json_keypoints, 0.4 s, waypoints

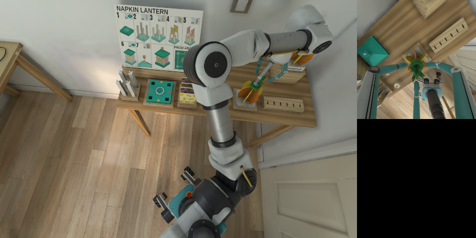R 287 -639 219, 0 0 -100, -90 43 0, 64, tips 0 -38 200, 33 19 200, -33 19 200. Base. Camera 195 -45 892, 27 -23 -93, -66 -75 0
{"arm": {"points": [286.9, -639.1, 339.3, 324.6, -656.7, 219.3, 249.3, -620.6, 219.4], "thumb": [0.0, -38.3, 200.0], "index": [33.2, 18.8, 199.7], "middle": [-32.8, 19.1, 199.8]}, "base": [0.0, 0.0, 0.000]}

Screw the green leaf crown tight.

{"arm": {"points": [286.5, -638.6, 324.0, 319.5, -653.9, 203.9, 253.2, -622.2, 204.1], "thumb": [0.0, -32.3, 200.0], "index": [28.2, 16.8, 199.7], "middle": [-27.8, 16.1, 199.8]}, "base": [0.1, 0.1, 0.000]}
